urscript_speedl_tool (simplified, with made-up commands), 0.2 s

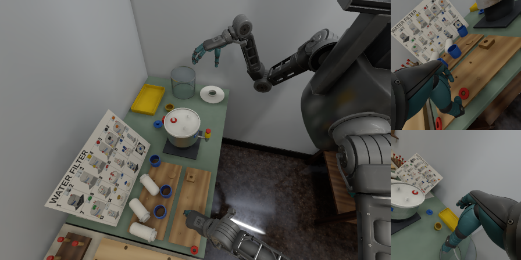R 69 524 761, -25 97 -4, -95 -25 -16, 96, tips 15 -12 123, 21 106 124, 4 106 125, -13 107 122. L 34 835 102, 1 100 -1, 89 -1 -46, 26, tips 16 -18 107, 16 -76 108, 6 -43 74, -10 -40 66. Base. Camera 1638, 3 82 57, 100 -3 0

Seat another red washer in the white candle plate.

right: speedl(in_tool([0.000, 0.000, 0.000, 0.00, 0.00, 0.00]), a=5)
right: rq_move(0)
right: set_thumb([0.000, 0.000, 0.000])
right: set_index([0.000, 0.000, 0.000])
right: set_middle([0.000, 0.000, 0.000])
right: set_ring([0.000, 0.000, 0.000])
left: speedl(in_tool([0.022, 0.013, 0.051, -0.03, 0.03, -0.04]), a=5)
left: rq_move(185)
left: set_thumb([0.000, 0.000, 0.000])
left: set_index([0.000, 0.000, 0.000])
left: set_middle([0.000, 0.000, 0.000])
left: set_ring([0.000, 0.000, 0.000])
set_base([0.000, 0.000, 0.00])
